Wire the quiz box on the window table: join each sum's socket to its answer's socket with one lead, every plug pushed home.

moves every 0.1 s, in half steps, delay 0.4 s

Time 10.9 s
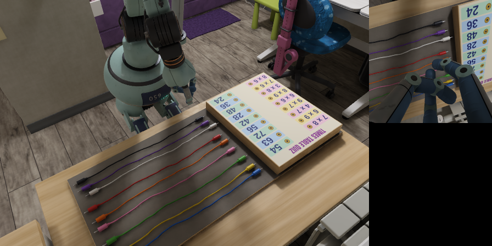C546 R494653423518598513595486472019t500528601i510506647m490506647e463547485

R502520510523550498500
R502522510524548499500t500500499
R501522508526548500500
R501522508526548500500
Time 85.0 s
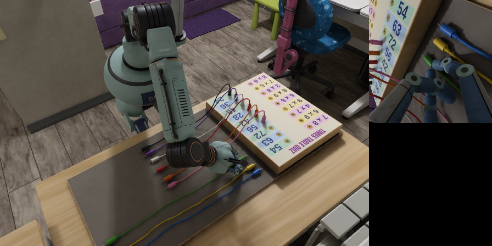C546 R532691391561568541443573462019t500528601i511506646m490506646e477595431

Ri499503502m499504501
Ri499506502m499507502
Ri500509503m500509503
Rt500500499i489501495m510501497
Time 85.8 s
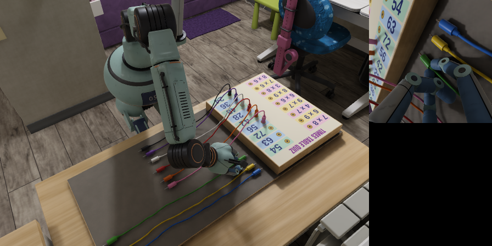C546 R532693391561568540443573462017t500528602i509504647m490504647e477596431

Rt500500501m513500493
hold
hold
hold
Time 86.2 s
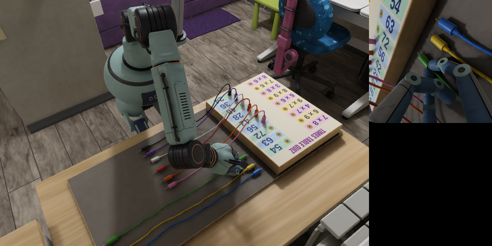C546 R532694391561568540443573462014t500528601i508501644m491501644e477597431

R500502500
hold
hold
R503478503
R506454505497500503500
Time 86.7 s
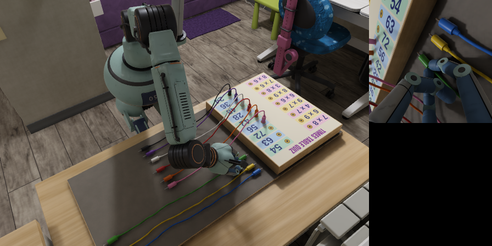C546 R532694391561568540443573462014t500528602i508501644m491501644e477597431

R512436510489500517500
R517428514480500530500
R523430519473500540500
R526444521471498546500
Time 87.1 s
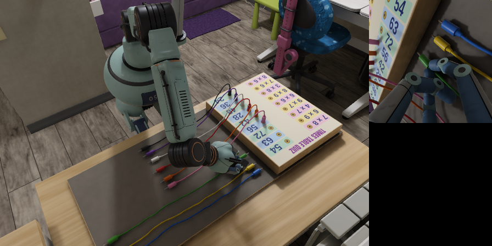C546 R533689391560569540442572462014t500528602i508502644m491502644e477593433

R534450525468498549500
R539458529468500549500
R543466535468500549500
R548474536467500550500
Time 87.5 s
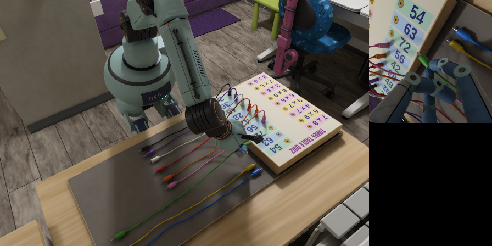C546 R537675396534591523424541449014t500528602i508502644m491502644e482576447

R549484538467500550500
R551490539468498549500
R550498540468498549500
R551502542465500549500
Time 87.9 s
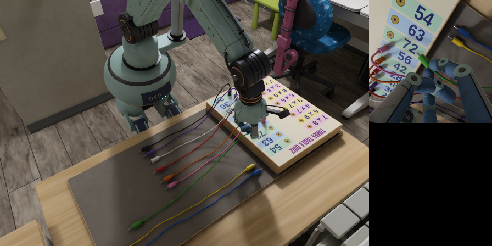C546 R544669401503600503417504445014t500528602i508502644m492502644e491570459

R551506542465500549500
R550510540468500549500
R550514540471500546500
R547518541473500543500
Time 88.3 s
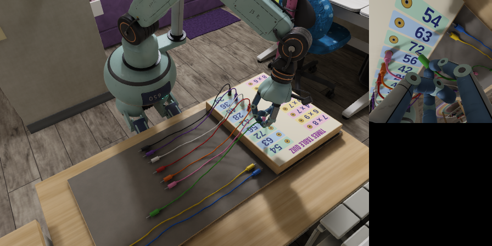C546 R554667409468592478423461449014t500528602i508502644m492502644e507577466

R530524530483500527500
R510528513493500512500
R500520503
hold
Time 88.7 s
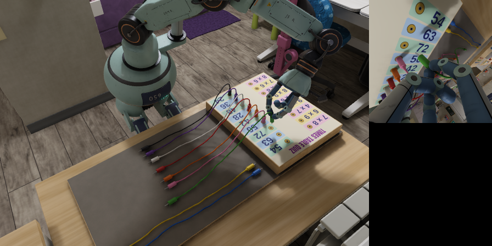C546 R564668417441570460442428461014t500528602i508502644m492502644e525596473

hold
hold
R497508500497500503500
R496516499495502503500
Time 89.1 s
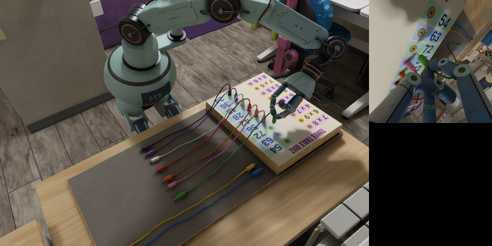C546 R565672418437565458446424464014t500528602i508502644m492502644e528602474

R493520499
R488516498499500502500
R493512499
R498510499
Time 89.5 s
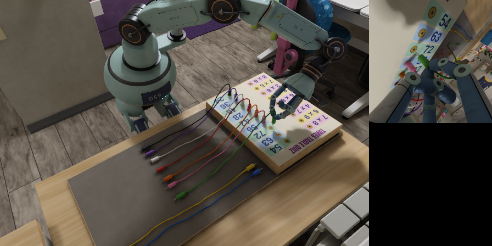C546 R565674419436564457447423465014t500528602i508502644m492502644e529604474

R501508498
R500504500
hold
hold
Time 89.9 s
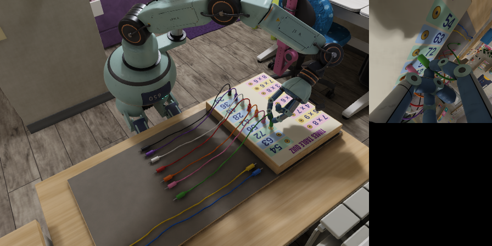C546 R564676418436563456447422466014t500528602i508503645m492502644e529604474

hold
hold
hold
hold
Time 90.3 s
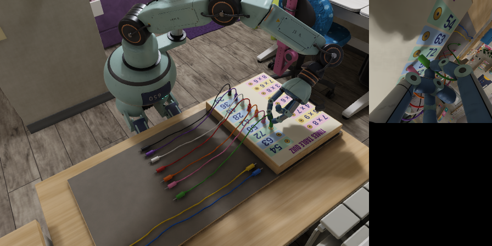C546 R564677418436563456447422466014t500528602i508503645m492503644e529604474

hold
R503508500
R504516501
R505520504
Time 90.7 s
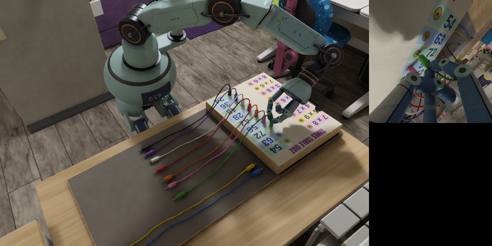C546 R564677418436563456447422466014t500528602i508503645m492503644e529604473

R505520504
R503522503
R502522501
R502514501
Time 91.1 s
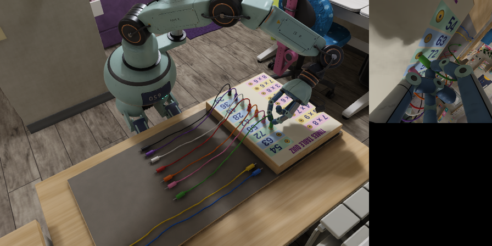C546 R564678419436563456447422466016t500528602i508505645m492505644e530606474

R502510501
R498500499
R494490495t500500499
R494490495
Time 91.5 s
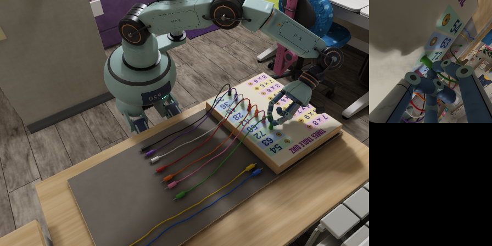C546 R565680419435563456447422466018t500528602i508508645m492508645e531608474

Ri488498494m512498493
hold
hold
Rt500500501i504502500m496502500
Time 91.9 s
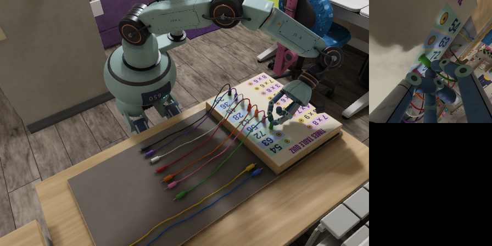C546 R564679418436563457447422466014t500528601i508503645m492503644e530606474

Ri507504499m493504499
Ri509506499m491506500
Ri505503500m495503501
Ri499501502m501500502
Rt500500499i496499503m505499503
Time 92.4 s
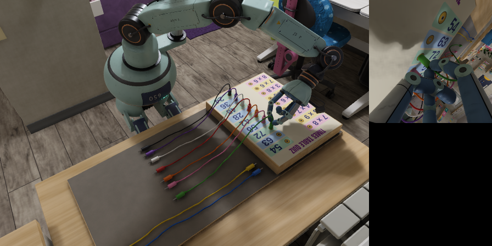C546 R564679418436563457447422466018t500528602i510504644m489504643e530606474

Ri495499502
hold
hold
hold
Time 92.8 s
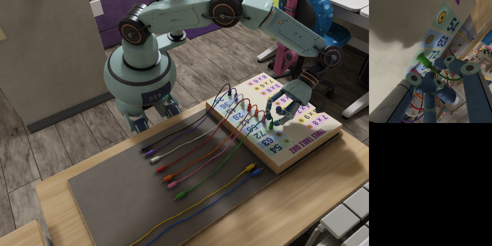C546 R564679418436563457447422466023t500528602i514507646m486506645e530606474

R511480509t500500501
R518460512501500498500
R510440498506500489500
R492432478514500480500
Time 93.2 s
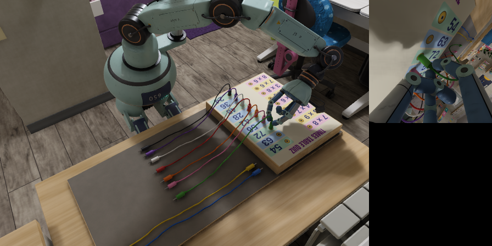C546 R564679418436563457447422466019t500528601i510506646m489506646e530606474

R473444460522500469500
R461470450528500459500t500500499
R456484443531502453500
R456490443532502451500
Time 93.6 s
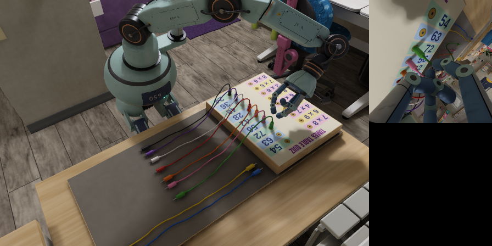C546 R566667418441570460441428462019t500528602i510506646m489506646e526597473

R454494442533500452500
R454496442533498452500
R454500442532500451500t500500501
R454506442532500451500
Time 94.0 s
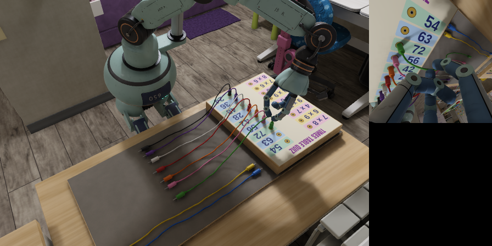C546 R558664407467592478423461450019t500528601i510506646m489506646e509580466

R456514443532500451500
R456524446531500453500
R459534449532500454500
R464542453532500451500t500500499
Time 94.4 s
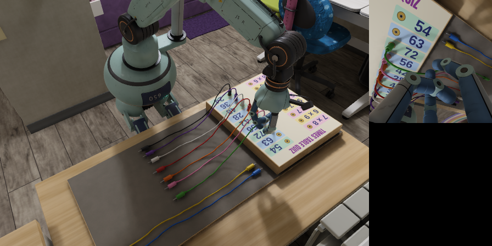C546 R549664395503600502417503445019t500528602i510506646m489506646e494574456

R468552461532500451500
R471560466531500453500t500500499
R477566474526500462500
R482568480520500472500t500500501
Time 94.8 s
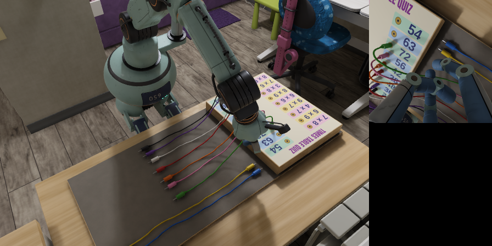C546 R541670385537590524425544450019t500528602i510506646m489506646e484582443

R490554490510500485500
R495538493
R497520497
hold
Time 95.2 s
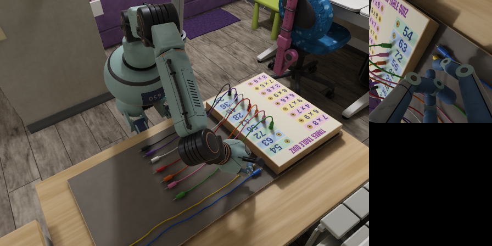C546 R537683379559570540442571461019t500528601i510506646m489506646e478601429

hold
Rt500500499
R502502504
R509510518t500500499
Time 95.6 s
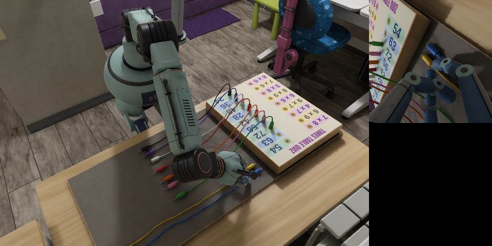C546 R536688378561568540443573462019t500528602i510506646m489506646e477606427

R513520531
R509522523t500500501
R502518507
R500516500
R500514500m501500501
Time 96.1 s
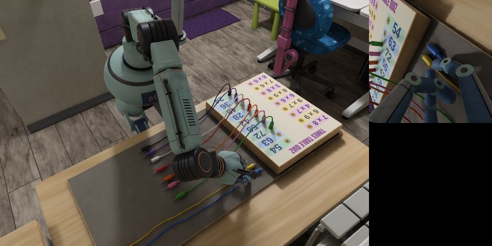C546 R537690381561568540443573462019t500528601i510506646m489506646e478604428

R502510501i500501501
R502508501i500503502m501503502
Rt500500499i499506502m501506502
Ri500508503m501509502
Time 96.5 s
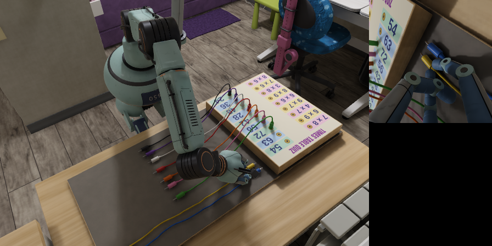C546 R537693383561568540443573462018t500528602i510505646m489505646e479605428

Ri490501496m510501496
Ri484495490m516496490
Ri485495490
Rt500500501i487497492m513498493
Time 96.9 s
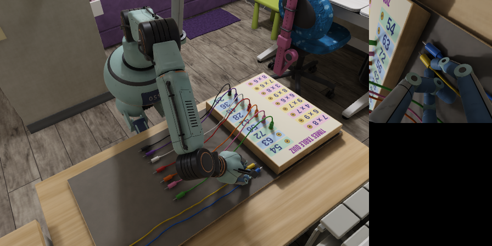C546 R537693382561568540443573462017t500528602i510503647m490503647e479605428

Ri488499493m512500494
Ri488500494
hold
hold
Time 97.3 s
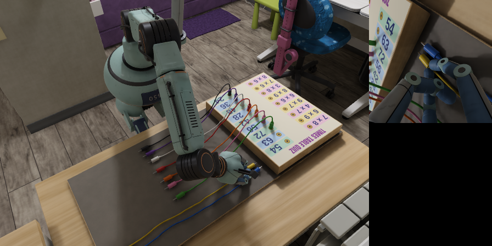C546 R537694382561568540443573462014t500528601i508501644m492501645e479605428

hold
hold
R505480504
R508454506499500502500
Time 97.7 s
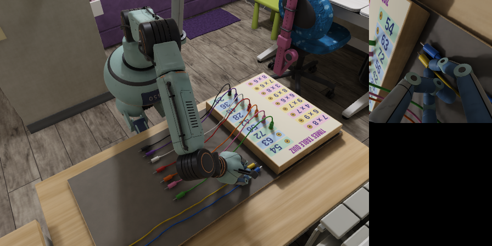C546 R537694382561568540443573462014t500528602i508501644m492501644e479605428

R512434510489498514500
R517428514479498529500
R523432519470500540500
R527444524465498543500
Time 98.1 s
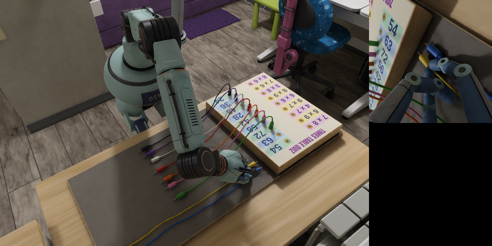C546 R538689383561569540443573462014t500528602i508502644m492502645e479602429

R531450528462498547500
R536458532464498548500
R542466534465498546500
R547472538464498548500
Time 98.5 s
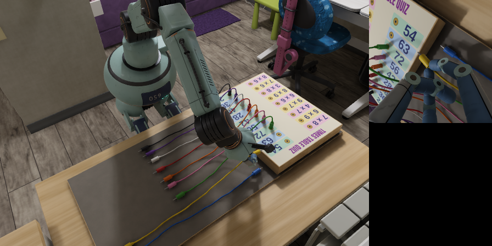C546 R542676387540589524427546449014t500528602i508502644m492502645e484583442

R550482540465498549500
R548492542465498549500
R548498542465498549500
R550502543465498549500
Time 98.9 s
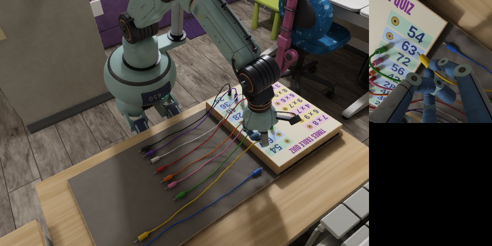C546 R550669393506600499419504441014t500528602i508502644m492502645e494575456

R550506543465498549500
R548510542467500548500
R548514542469500547500
R545518539473500543500
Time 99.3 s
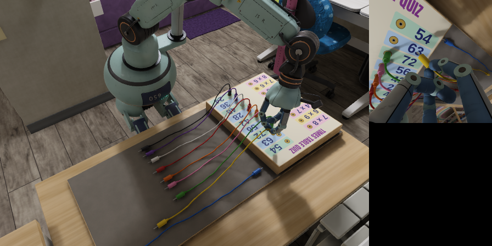C546 R559667402471592473427461444014t500528602i508502644m492502645e509581464

R530526530482500529500
R511528514491500514500
R502518504
hold
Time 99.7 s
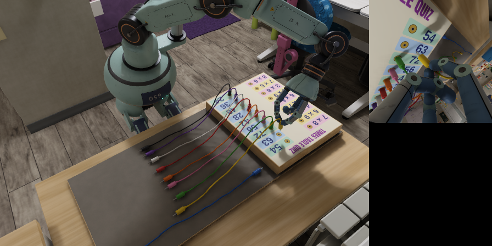C546 R569668410445570455445428457014t500528602i508502644m492502645e527602471

hold
hold
R496510499
R491518498502498501500
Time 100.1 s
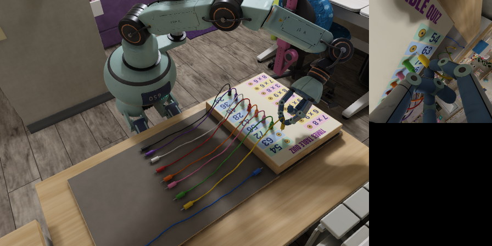C546 R571672411441565452449424460014t500528602i508502644m492502645e530608473

R488518498
R488514498501500498500
R493514499
R500512500
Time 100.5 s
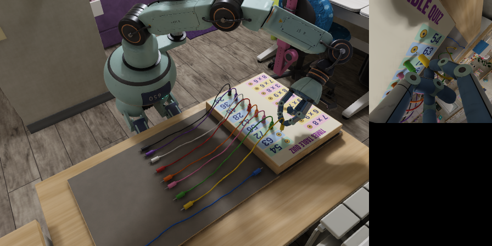C546 R570674411441565452450424459014t500528602i508502644m492502645e530608472

hold
hold
hold
hold
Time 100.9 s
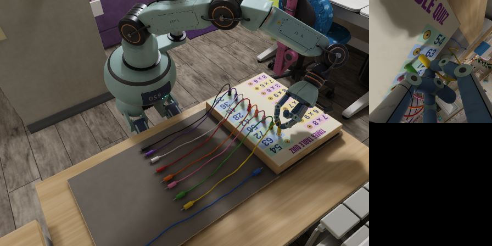C546 R568676411441565452450424459015t500528602i508503645m492503645e530607472

hold
hold
R500510500
R503516500
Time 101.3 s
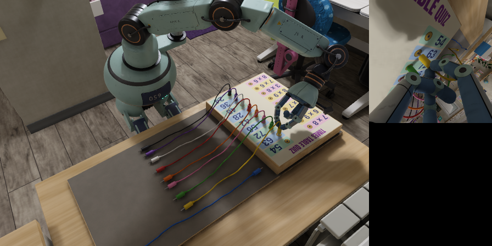C546 R569677411441565452450424459015t500528602i508503645m492503645e530608472

R504520501
R503522503
R502522501
R502522501t500500499
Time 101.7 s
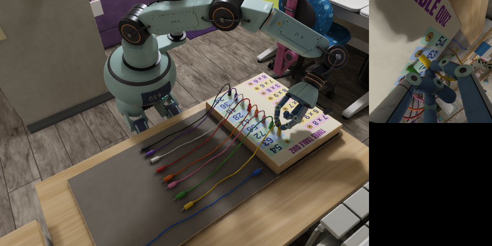C546 R569678411441565452450424459015t500528602i508504645m492504645e530609472

R502516501
R502512501t500500501i488493493
R497500497t500500501i488492493m512492493
R494490495
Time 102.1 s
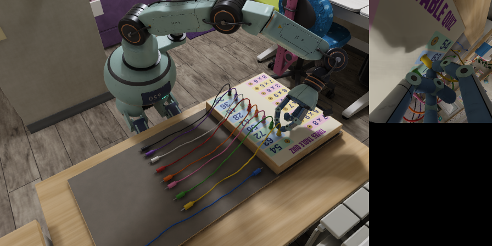C546 R570680412441565452450424459018t500528602i508507645m492507645e531611472

R494490495i488494493m512495493
hold
hold
hold
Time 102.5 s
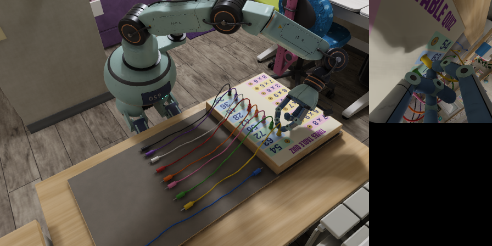C546 R569679411441565452450424459015t500528602i508504645m492504645e530610472

Rt500500499i506503500m494503500
Ri509505499m491505499
Ri509506499m491506499
Rt500500501i504503501m496503501
Ri497500503m502500503
Ri494499503m505499503
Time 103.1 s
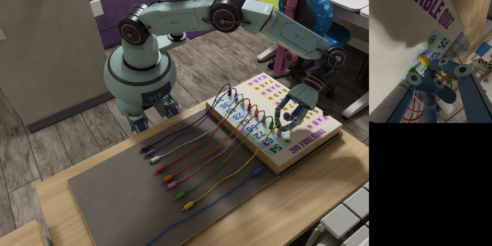C546 R569679411441565453450424458017t500528602i510503644m490503644e530609472

hold
hold
hold
hold
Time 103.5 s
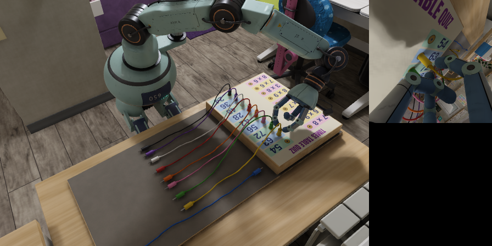C546 R569678411441565453450424458025t500529602i515507646m486507645e530609472

hold
hold
Rt500500498
R505490504t500500499
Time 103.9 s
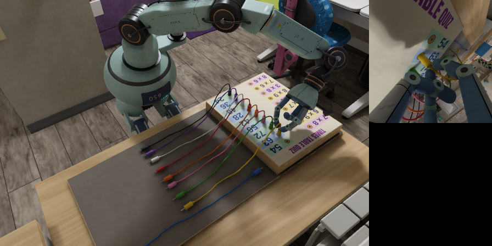C546 R569678411441565453450424458019t500529603i511506646m489506646e530609472

R514472511
R512452507504500495500t500500501
R499436492509500486500
R481438472516500474500
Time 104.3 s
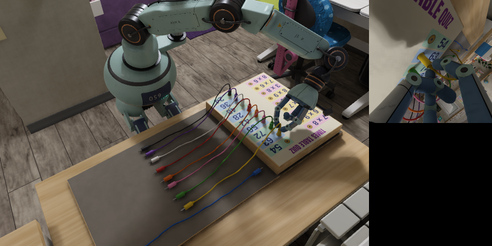C546 R569678411441565453450424458019t500529601i511506646m489506646e530609472

R466460457525500463500
R458478447530502457500
R456486446532502454500
R455492445533502452500t500500499
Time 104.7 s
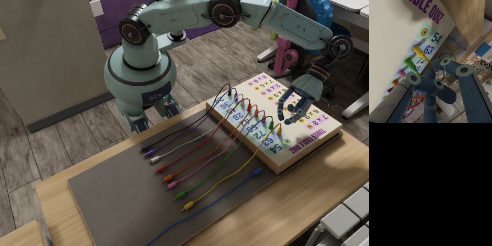C546 R570667411446572455444430455019t500529602i510506646m489506646e525598471

R455496445533502452500
R453498444533502452500
R453502444533502452500
R455510445534502455500
